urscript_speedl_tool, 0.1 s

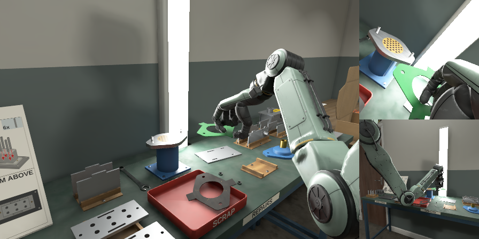R 159 257 687, -4 100 6, -64 -7 76, 16, tips 23 31 129, 23 80 131, 8 52 83, -13 50 74. Base. Camera 396, 0 28 96, 100 0 0

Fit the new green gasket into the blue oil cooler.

speedl(in_tool([0.161, 0.141, -0.065, 0.00, 0.00, 0.00]), a=5)
rq_move(252)
set_thumb([0.000, 0.000, 0.000])
set_index([0.000, 0.000, 0.000])
set_middle([0.000, 0.000, 0.000])
set_ring([0.000, 0.000, 0.000])
set_base([0.000, 0.000, 0.00])
